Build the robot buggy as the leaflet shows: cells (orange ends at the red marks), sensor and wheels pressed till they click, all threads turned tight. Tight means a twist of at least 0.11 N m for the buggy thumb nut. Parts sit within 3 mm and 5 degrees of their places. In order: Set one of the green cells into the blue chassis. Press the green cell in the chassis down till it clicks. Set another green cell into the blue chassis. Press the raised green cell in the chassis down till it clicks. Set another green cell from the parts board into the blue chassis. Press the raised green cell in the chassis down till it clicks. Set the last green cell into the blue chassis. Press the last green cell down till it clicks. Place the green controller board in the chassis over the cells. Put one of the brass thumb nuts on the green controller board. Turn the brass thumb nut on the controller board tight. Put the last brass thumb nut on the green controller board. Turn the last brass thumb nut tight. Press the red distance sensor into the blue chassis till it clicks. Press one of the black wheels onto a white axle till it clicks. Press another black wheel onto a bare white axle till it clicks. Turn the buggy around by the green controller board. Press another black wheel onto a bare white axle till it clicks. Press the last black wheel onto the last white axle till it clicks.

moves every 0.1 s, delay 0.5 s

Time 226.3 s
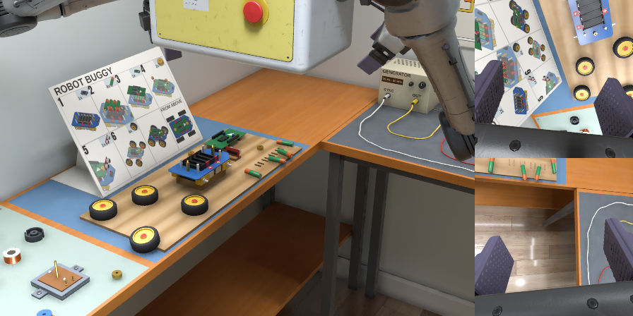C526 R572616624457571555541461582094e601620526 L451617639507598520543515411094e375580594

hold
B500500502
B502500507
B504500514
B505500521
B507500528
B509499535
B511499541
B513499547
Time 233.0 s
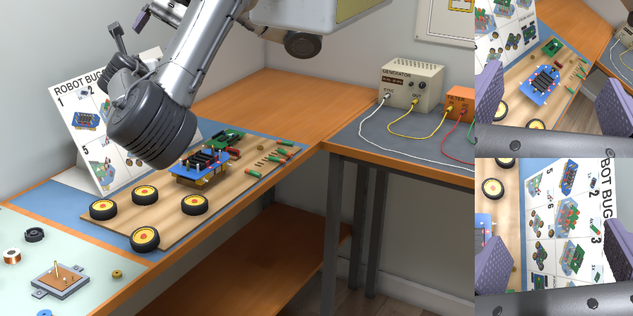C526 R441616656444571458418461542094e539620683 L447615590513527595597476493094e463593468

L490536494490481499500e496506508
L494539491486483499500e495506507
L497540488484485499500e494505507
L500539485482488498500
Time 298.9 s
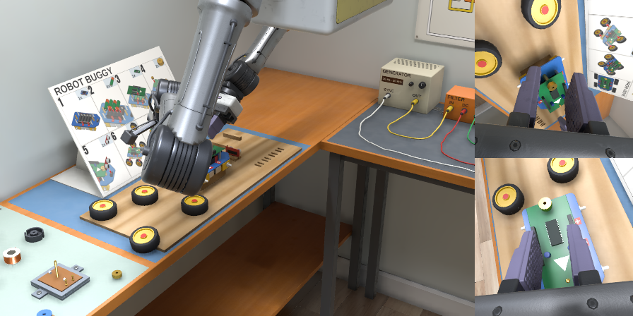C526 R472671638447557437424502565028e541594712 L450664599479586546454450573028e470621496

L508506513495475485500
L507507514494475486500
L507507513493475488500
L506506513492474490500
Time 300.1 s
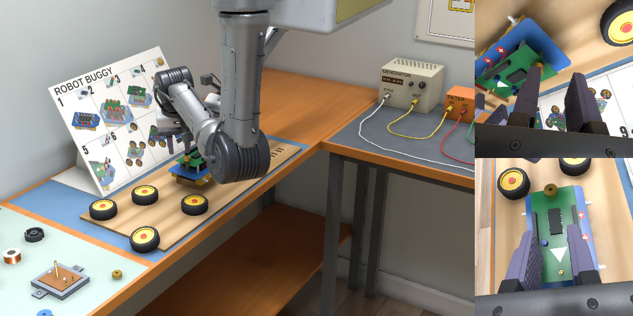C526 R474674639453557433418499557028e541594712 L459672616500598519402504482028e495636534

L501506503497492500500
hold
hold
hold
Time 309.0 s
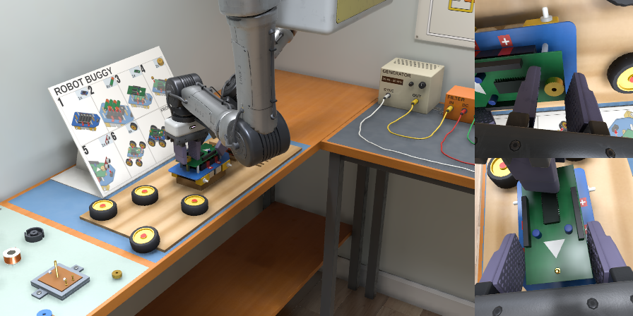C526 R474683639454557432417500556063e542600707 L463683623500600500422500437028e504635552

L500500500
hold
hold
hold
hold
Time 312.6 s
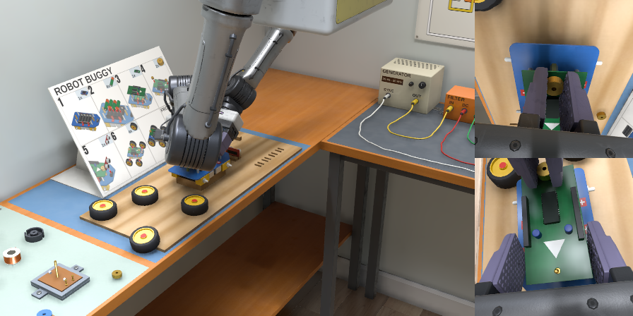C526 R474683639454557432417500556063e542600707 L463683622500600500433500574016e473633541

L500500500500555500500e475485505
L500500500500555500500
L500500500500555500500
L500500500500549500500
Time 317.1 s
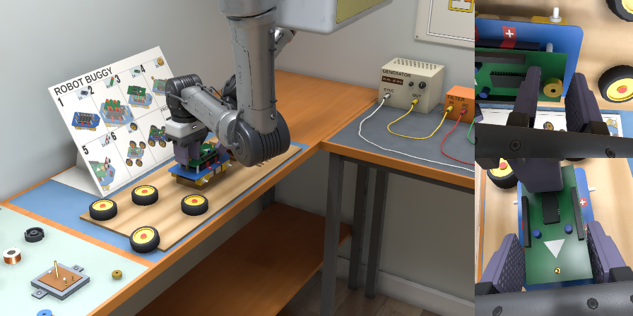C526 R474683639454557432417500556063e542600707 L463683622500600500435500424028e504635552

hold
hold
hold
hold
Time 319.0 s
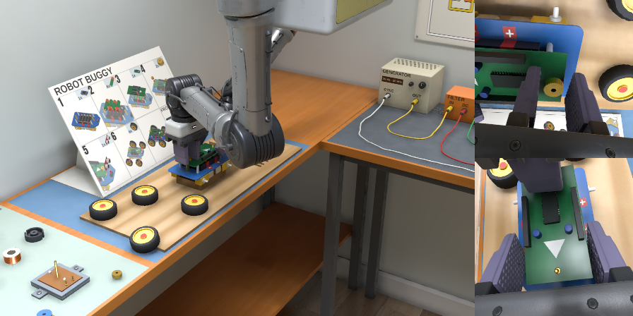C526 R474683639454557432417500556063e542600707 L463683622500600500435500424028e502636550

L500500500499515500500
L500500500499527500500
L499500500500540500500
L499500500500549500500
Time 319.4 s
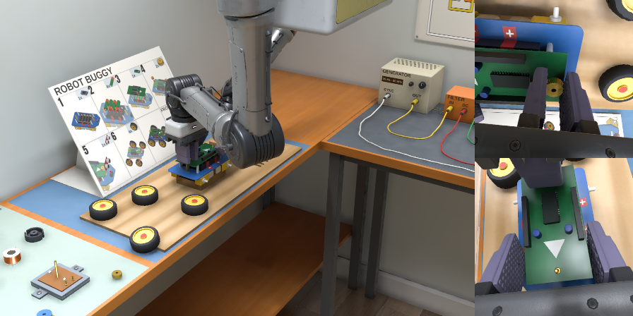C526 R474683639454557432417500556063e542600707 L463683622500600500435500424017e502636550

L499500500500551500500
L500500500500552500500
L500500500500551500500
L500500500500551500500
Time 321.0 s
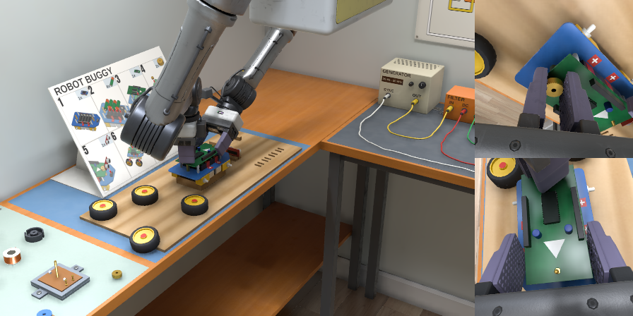C526 R474683639454557432417500556063e542600707 L463683622500600500514500599017e454626542

L500500500500537500500
L500499500500524500500
L500499500500511500500
hold
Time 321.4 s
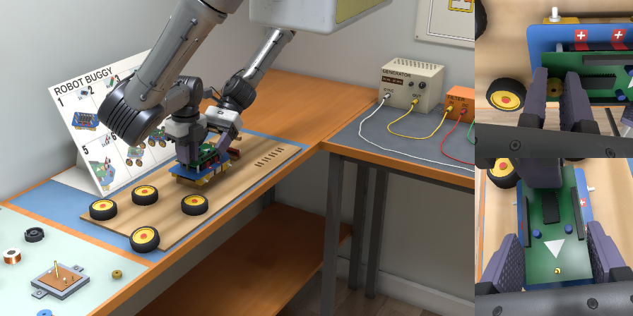C526 R474683639454557432417500556063e542600707 L463683622500600500578500563017e443619545

hold
hold
hold
hold
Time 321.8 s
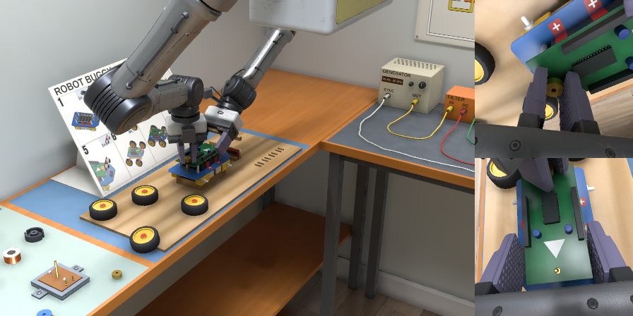C526 R474683640454557432417500556063e542600708 L463683622500600500598500520017e437614548

hold
hold
L499499501500500500511
hold
hold
L500499500
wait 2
L500500500500495500500
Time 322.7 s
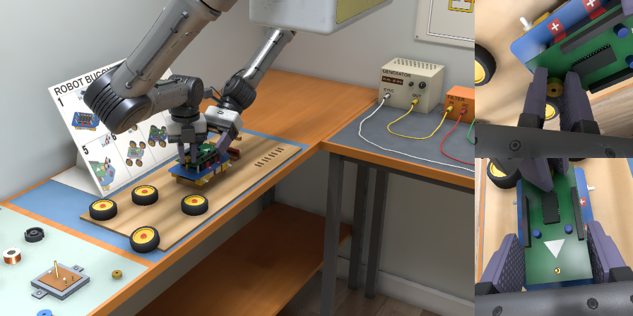C526 R474683639454557432417500556063e542600708 L463683622500600500598500520017e437614548

L500500500500485500500
L501500500500472500500
L501500500500458500500
L501500500500449500500e523517490
L500501500500446500500
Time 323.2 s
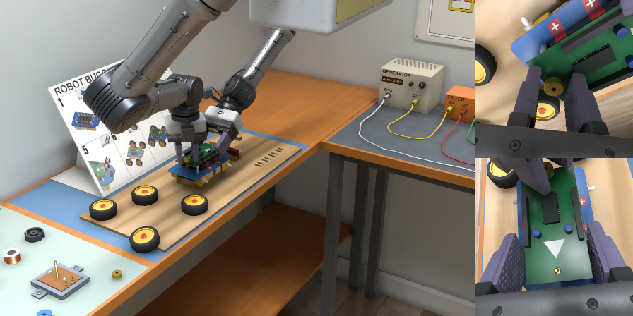C526 R474683640454557432417500556063e542600708 L462683622500600500598500520028e437614548

L500501499500446500500
L499500500500446500500
L500500500500446500500
L500500500500446500500e531516496
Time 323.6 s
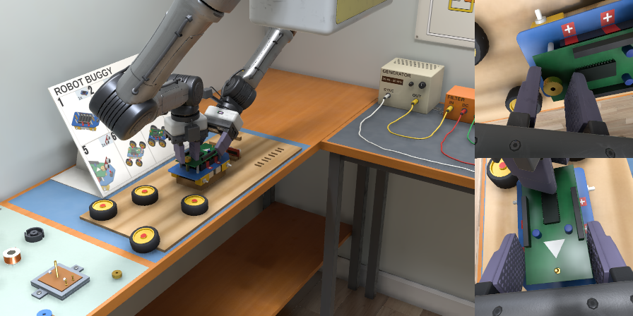C526 R474683639454557432417500556063e542600708 L463682623500600500583500555028e441617546

L500500500500446501500
L501500500500446501500
L500500500500446500500
L500500500500446500500
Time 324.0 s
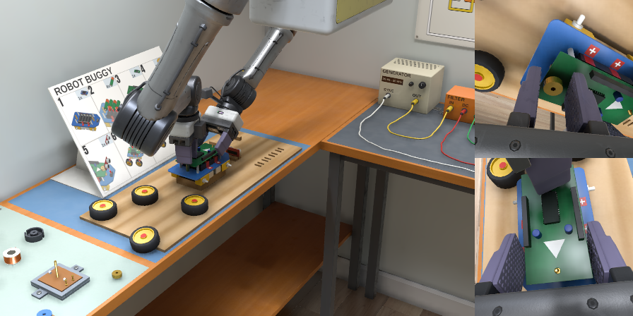C526 R474683639454557432417500556063e542600707 L462682622501600500519500598028e451624542

L500500500500446500500
L501500500499446500500
L500500500499446500500
L500500501500446501500
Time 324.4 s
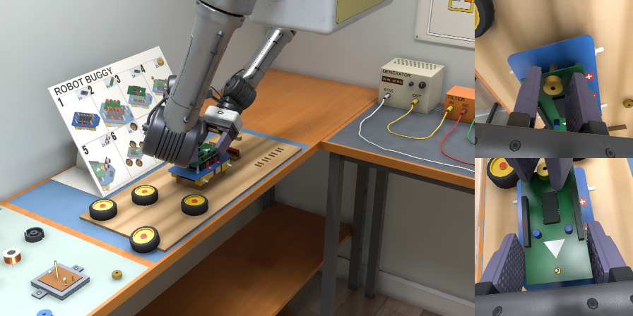C526 R474683639454557432417500556063e542600707 L463682622500600500443500582028e464630541

L500501500500446501500
L501500500500446500500
L500500500500451500500
L500500500500462500500
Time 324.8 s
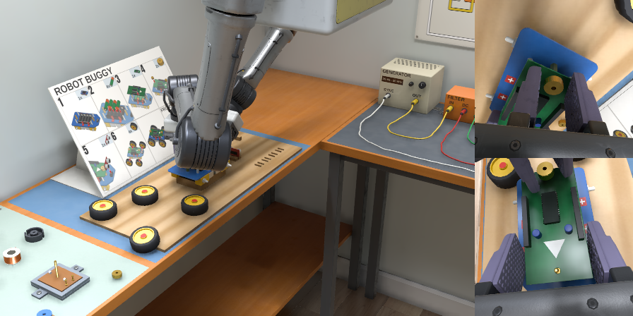C526 R474683639454557432417500556063e542600707 L463682622501600500401501517028e479635542

L500500500499475501500
L500500500499488501500
L500500500500497500500
hold
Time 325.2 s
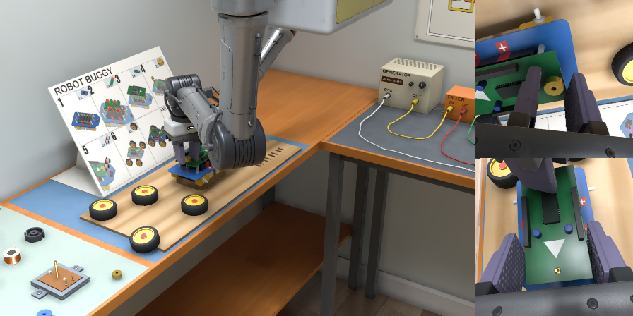C526 R474683639454557432417500556063e542600707 L463683622501600500419500441028e495636547

hold
hold
hold
hold
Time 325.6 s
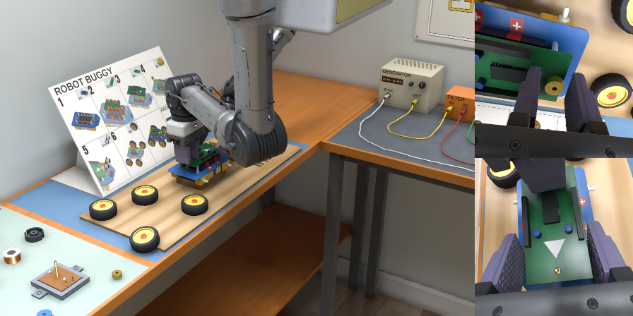C526 R474683640454557432417500556063e542600707 L463683622500600499449500414028e503635552

L500501500
hold
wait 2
L500500500500500500472
hold
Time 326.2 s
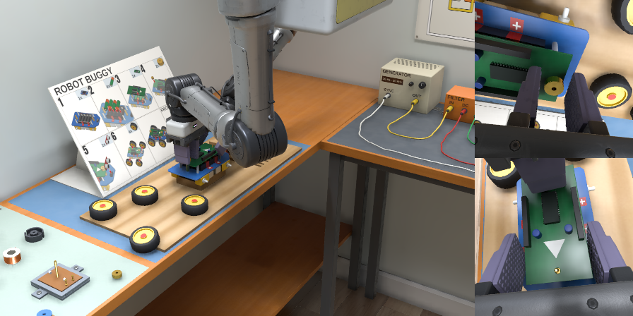C526 R474683640454557432417500556063e542600707 L463683622500600500449500414028e503635551

hold
hold
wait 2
L500500500500505500500
L500500500500515500500
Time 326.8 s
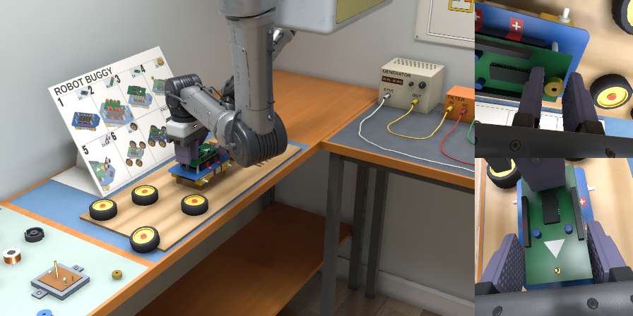C526 R474683639454557432417500556063e542600707 L463683622500600500449500414018e503635551

L500500500500529500500
L500500500500543500500
L500500500500551500500
L499500500500554500500
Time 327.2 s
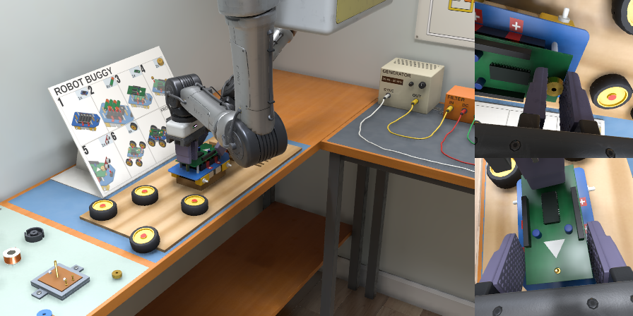C526 R474683640454557432417500556063e542600707 L463683622500600500448500414016e503635551

L499500500500554500500
L500500500500554500500
L500500500500554500500
L500500500500554500500
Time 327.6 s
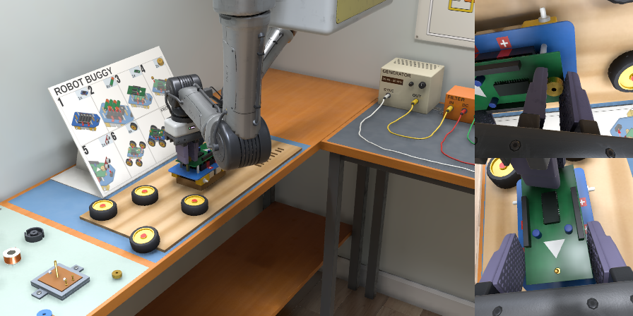C526 R474683639454557432417500556063e542600707 L463683622500600500414500449016e495636548

L500500500500554500500e467490497
L500500500500554500500
L500500500500554499500
L499499500500554500500
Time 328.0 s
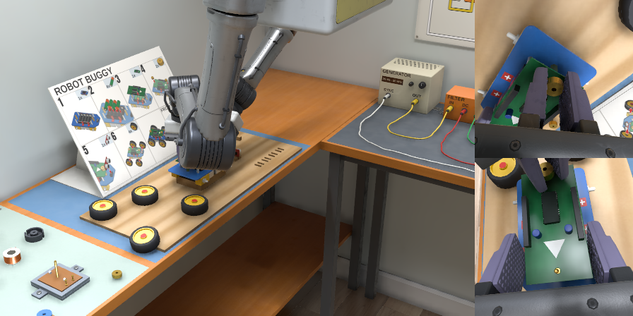C526 R474683639454557432417500556063e542600707 L463683622500600500403500525016e479635542

L499499500500554500500
L500499500500554500500
L500499501500554500500
L500500501500554499500e477486507
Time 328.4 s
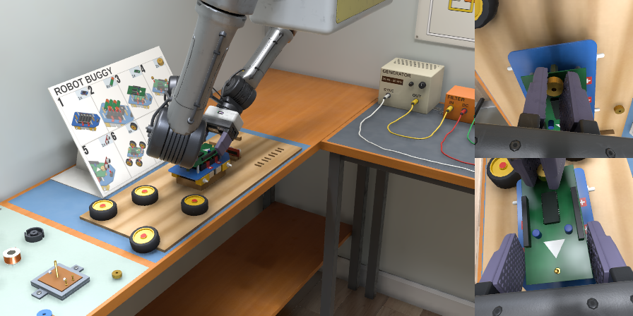C526 R474683639454557432417500556063e542600707 L463683622500600500450500587016e465630541

L500499501500555499500
L500499500500554500500
L500499500500549500500
L500499500500539500500
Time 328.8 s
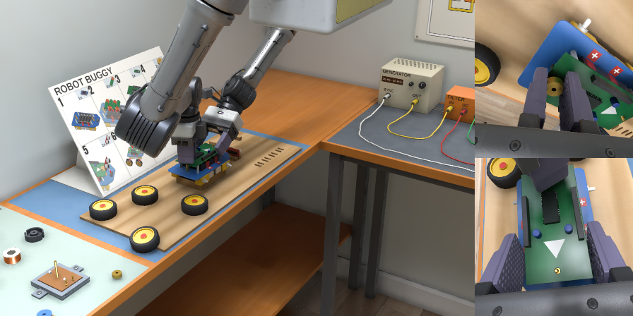C526 R474683639454557432417500556063e542600707 L463683622500600500527500596016e451624542

L500499500500526500500
L500499500500512500500
hold
hold
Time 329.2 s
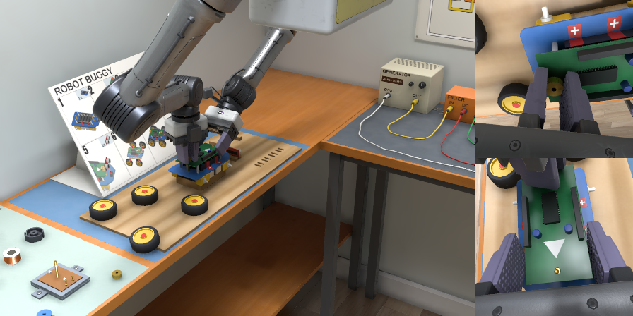C526 R474683640454557432417500556063e542600707 L463683622500600500587500549016e441618546

hold
hold
hold
hold
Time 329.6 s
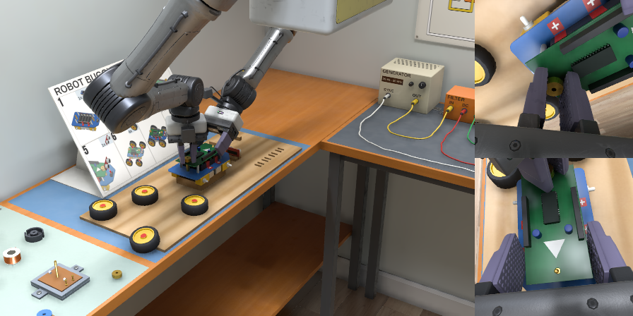C526 R474683639454557432417500556063e542600707 L463683622500600500598500519016e437614549

hold
L499499500500500500512
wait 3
L500499500
hold
L500500500500495500500
L500500500500485500500
L500500500500471500500
L501500500500458500500
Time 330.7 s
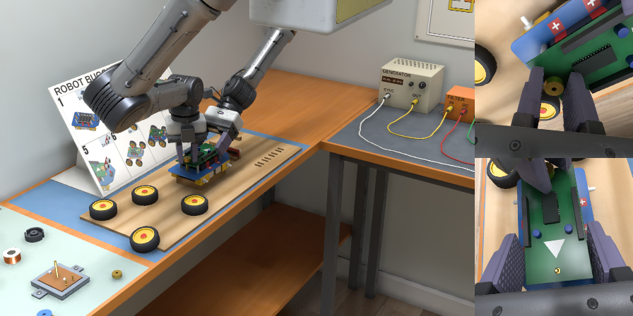C526 R474683640454557432417500556063e542600707 L462683622500600500598500519028e436614549

L501501500500449500500e523518489
L500501500500446500500
L500500500500446500500
L500500500500446501500
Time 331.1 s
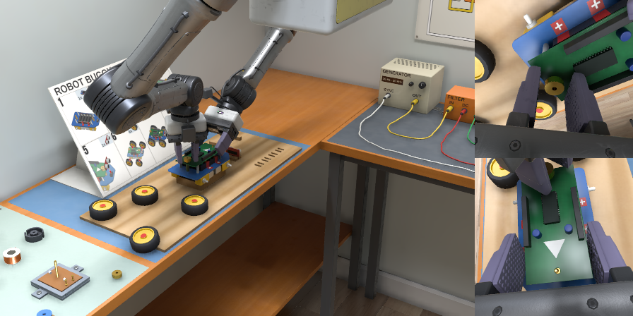C526 R474683640454557432417500556063e542600707 L462683622500600499596500528028e437614548

L500500500500446501500
L500500500500446500500
L500500500500446500500e532515497
L500500500500446500500
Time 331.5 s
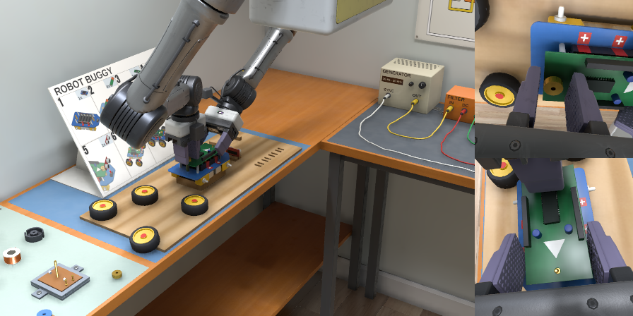C526 R474683639454557432417500556063e542600707 L463683622501600500555500583028e446621544

L501501500500446500500
L500500500500446501500
L500500500499446501500
L500500500499446500500
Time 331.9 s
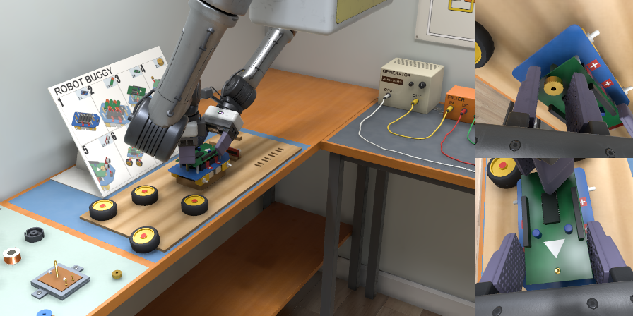C526 R474683639454557432417500556063e542600707 L462683622501600500480500598028e457627541

L500500501500446500500
L500500500500446501500
L501500500500446501500
L500500500500446500500
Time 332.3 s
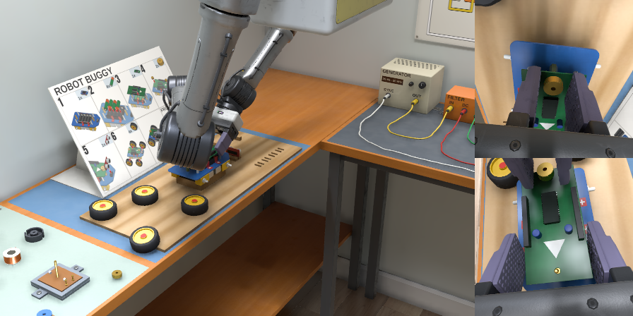C526 R474683640454557432417500556063e542600707 L462683622500600500416500554028e471633541

L500500500500451500500
L500500500500462500500
L500500500500475501500
L500500500500488501500
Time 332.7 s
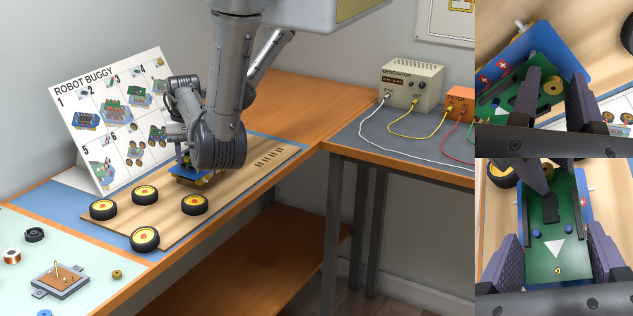C526 R474683639454557432417500556063e542600708 L462683622500600500403500477028e486636544

hold
hold
hold
L500500500500501500472
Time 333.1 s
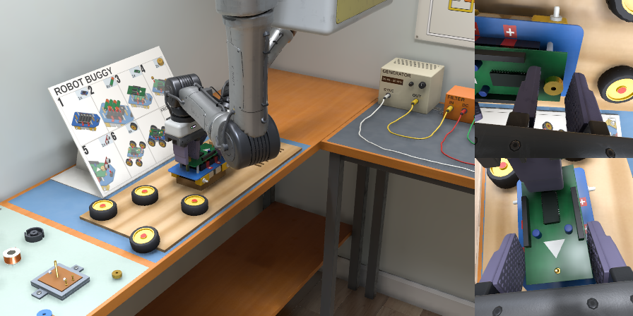C526 R474683640454557432417500556063e542600707 L463683622501600500440501420028e501636550

hold
hold
hold
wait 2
L500500500500505500500
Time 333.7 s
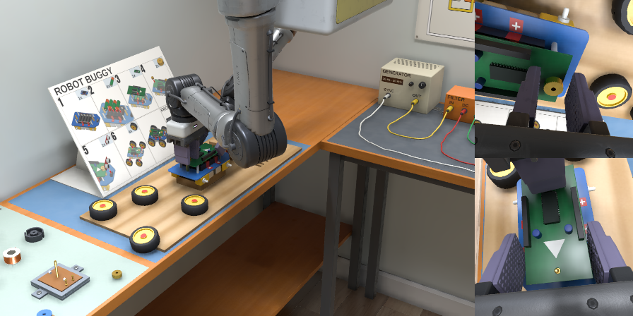C526 R474683640454557432417500556063e542600708 L463683622500600500449500414028e503636551

L500500500500515500500
L499500501500528500500
L499500501500542500500
L500499500500551500500
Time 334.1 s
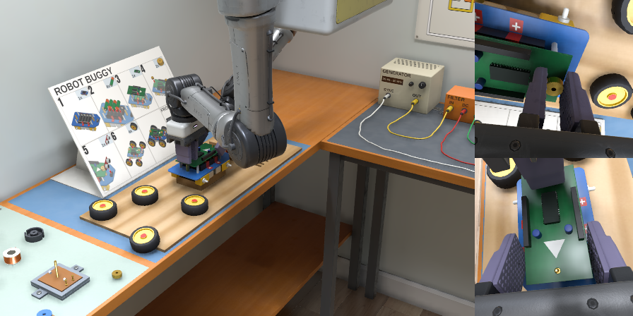C526 R474683640454557432417500556063e542600708 L463683622500600500448500414017e503636551

L500499500500554500500
L500500500500554500500
L499500500500554500500
L500499500500554500500
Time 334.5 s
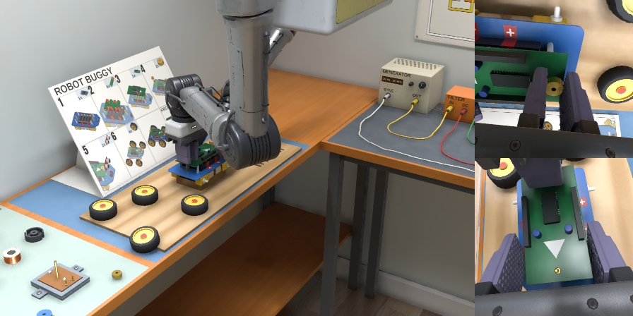C526 R474683639454557432417500556063e542600708 L463683622500600500431500428017e498636549

L500499500500554500500
L499499500500554500500e468490498
L499499500500554500500
L500500500500554500500
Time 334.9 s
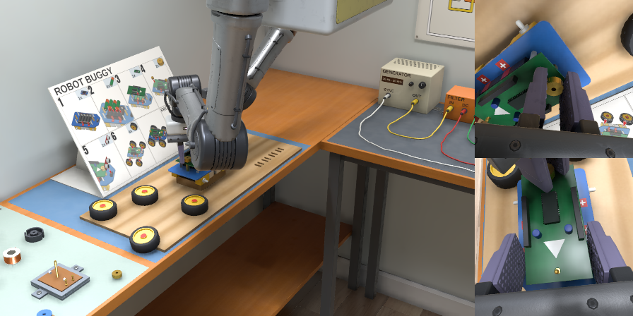C526 R474683639454557432417500556063e542600708 L463683622500600500400500496017e483635543

L500499500500554500500
L500499500500554500500
L500499500500554500500
L499499500500554500500
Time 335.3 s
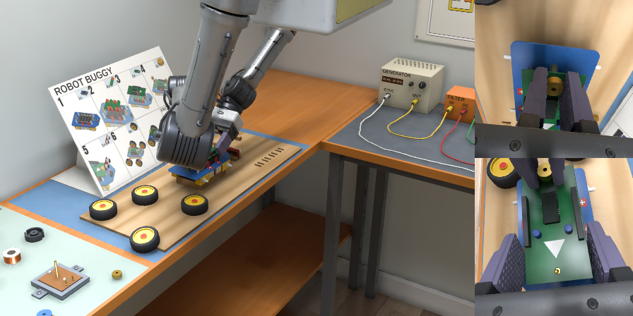C526 R474683639454557432417500556063e542600707 L463683622500600500427500568017e467632541

L499499500500554500500
L500499501500554500500
L500499501500554500500e480485509
L500499500500549499500
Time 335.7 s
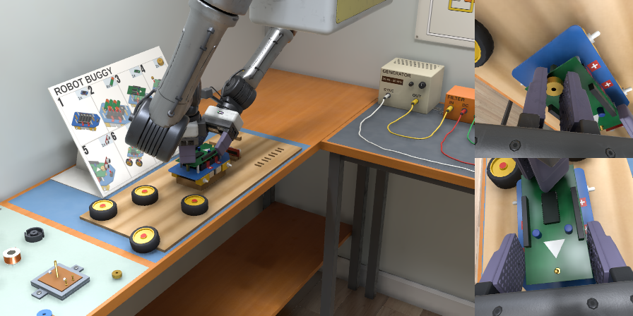C526 R474683639454557432417500556063e542600707 L463683622500600500498500600017e454626542

L500500500500539499500
L500499500500525500500
L500499500500512500500
hold
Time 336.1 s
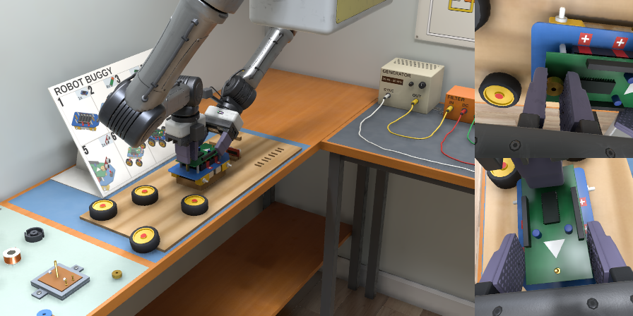C526 R474683639454557432417500556063e542600707 L463683622500600500570500572017e443619545

hold
L500499500500499500511
hold
hold
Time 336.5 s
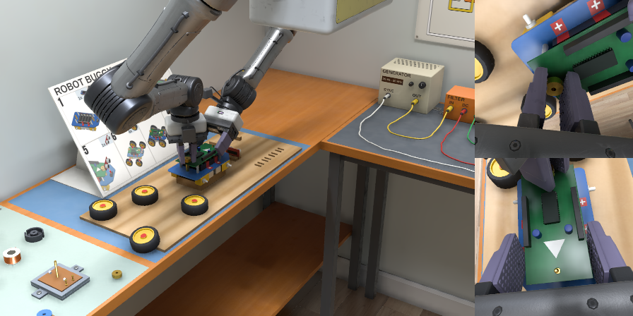C526 R474683639454557432417500556063e542600707 L463683622500600500598500522017e437614548

hold
L500500500500499500500
L500500500500490500500
L500501500500479500500
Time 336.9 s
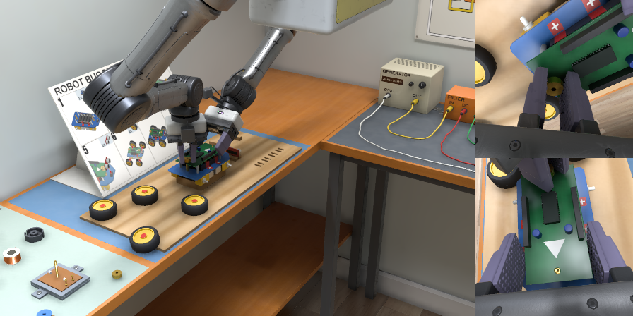C526 R474683639454557432417500556063e542600707 L463683622500600500598500519017e436614548

L500501500500465500500
L500500500500453500500
L500500500500447500500
L501500500500446500500e526518490
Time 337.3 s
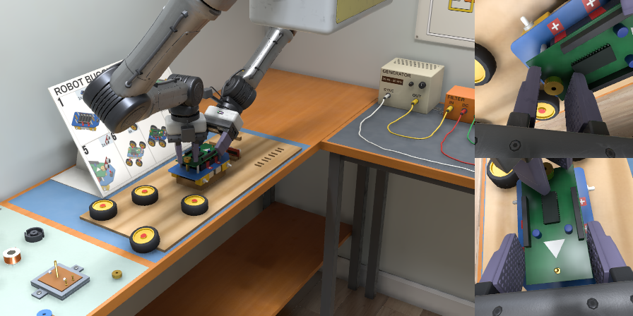C526 R474683640454557432417500556063e542600707 L463683622500600500598500520028e436614548

L500500500500446500500
L500500500500446500500
L500500500500446500500
L501501500499446500500
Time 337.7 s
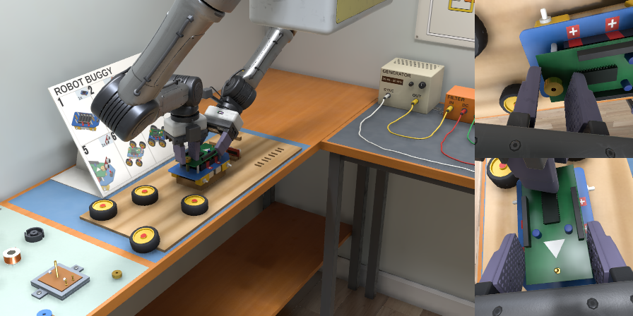C526 R474683640454557432417500556063e542600707 L462683622500600500578500563028e441618546

L501500500499446500500
L500500500500446501500
L500500500500446501500e536513500
L500500500500446500500
